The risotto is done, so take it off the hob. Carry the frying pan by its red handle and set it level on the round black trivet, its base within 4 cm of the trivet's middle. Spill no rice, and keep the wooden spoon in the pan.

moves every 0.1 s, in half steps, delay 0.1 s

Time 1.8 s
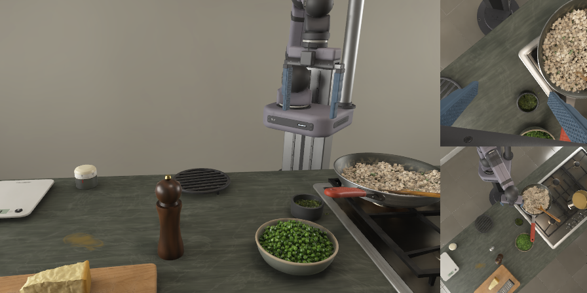C519 R561560494499600500578501438128e569479569

hold
R500504490497504492500
R502510474491510484500
R501514463489514476500
R500516458485516471500
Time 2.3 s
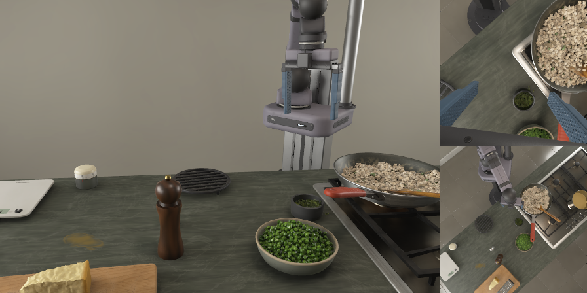C519 R561561490507600496575492434128e568480568

R499518457484518470500
R499520460485518471500
R499520460485516471500
R500520458484516470500
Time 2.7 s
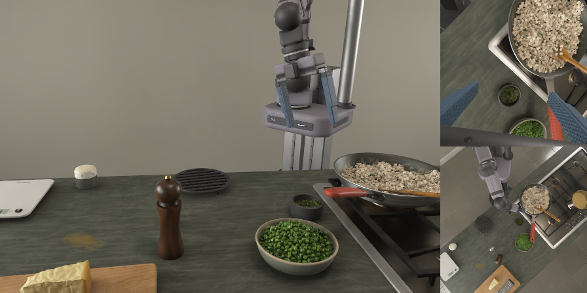C519 R561566481528594483561469427128e564481564

R499520460485518471500
R497520461485518471500
R497520461485516471500
R497520461485516471500
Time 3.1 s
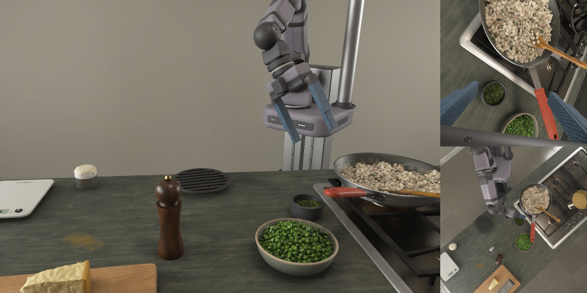C519 R561570472545583468542448426128e558483560

R497520461485518471500
R497520461484518470500
R498520462484518470500
R495518462485518471500
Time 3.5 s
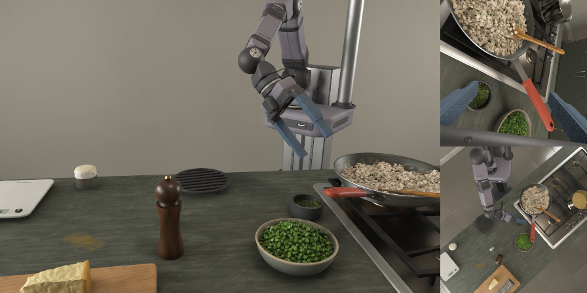C519 R561575462558564450516431429128e550489554

R497518463485516471500
R498520462485516471500
R498520462487518470500
R497520463487518470500
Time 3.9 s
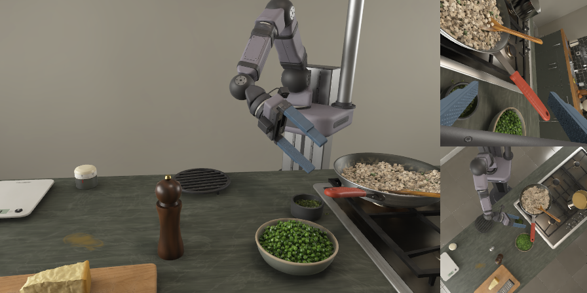C519 R560579455563547438494424436128e546494548

R498518462485518471500
R500518461485518471500
R503520462485518471500
R504520463485516471500
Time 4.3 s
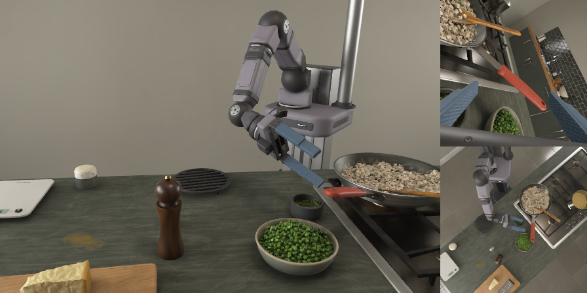C519 R560583445562522425466421448128e540507538

R506516469486516473500
R508512473489514476500
R507508483491510484500
hold
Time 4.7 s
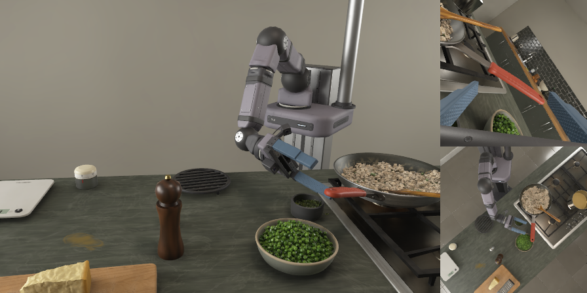C519 R561586440557506418449425459128e539515533

R500500500
hold
hold
R511500488
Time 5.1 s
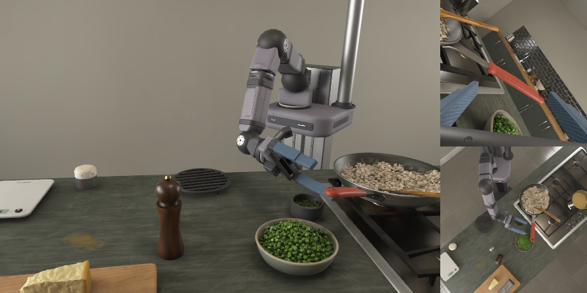C519 R561586439556505417447425460128e539517532

R526500470500498500500
R537502455
R543502446
R540502446501500497500
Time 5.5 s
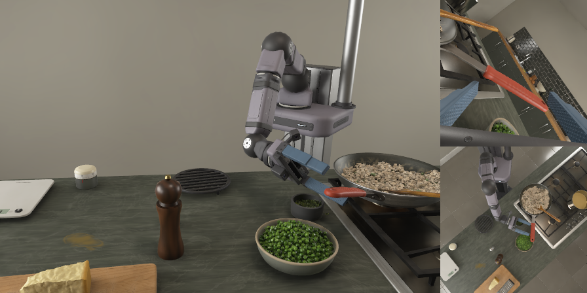C519 R567586432557504418448425460128e543519529

R538502447503500491500
R531502454506498484500
R524500464505498482500
R516500477503500486500
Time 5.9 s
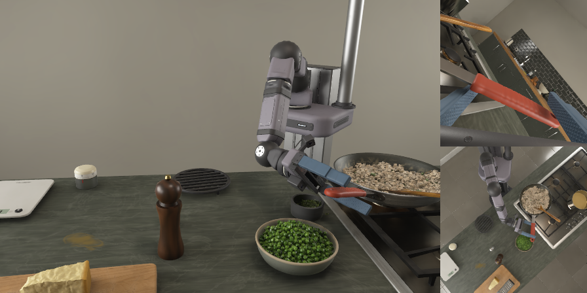C519 R575587421559502419442431457128e548525524

hold
hold
R498500501500500500460
R500500500500500500460
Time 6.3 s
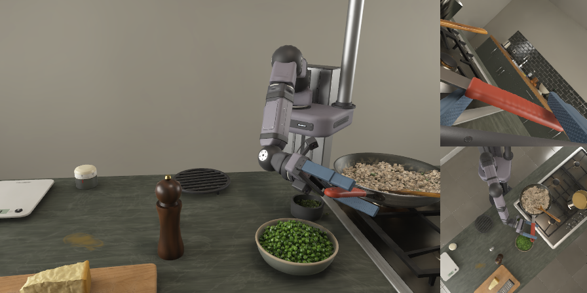C519 R577586419559500419439434456127e550528523

R500500500500500500460
R501496502504500495460
R499492503510500490460
R499492503515500487460
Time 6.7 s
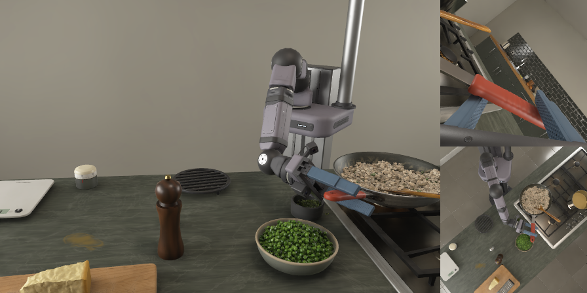C519 R577587419559497419443427461079e549530522

R501496502520500486460
R501496502521500485460
R501496502521500485460
hold
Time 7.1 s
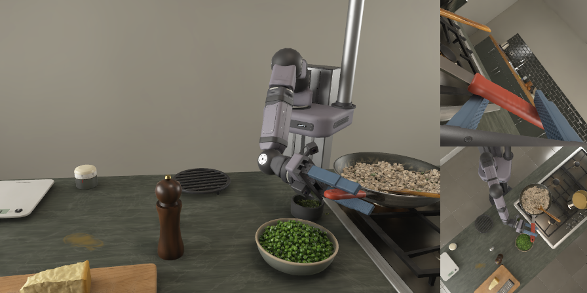C519 R576587419559497419444426463076e549530522

hold
hold
hold
hold
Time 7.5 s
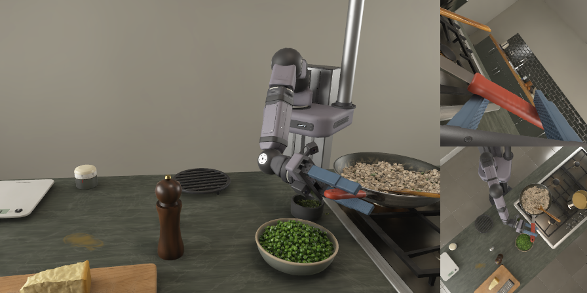C519 R576587419558497419444426463075e549530522

hold
hold
R501500502522500482500
hold
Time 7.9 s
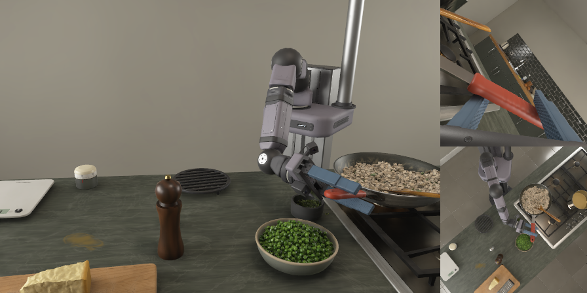C519 R576587419559496419444426463075e549530522

hold
hold
hold
hold
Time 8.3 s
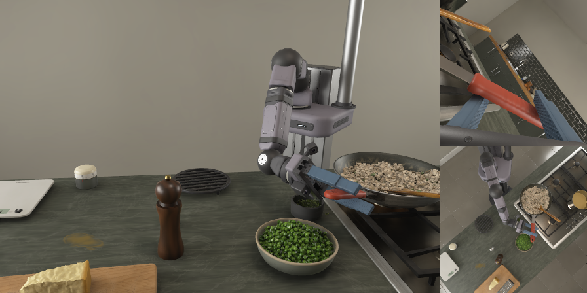C519 R576587419559496419444426463075e549530522

hold
hold
hold
hold
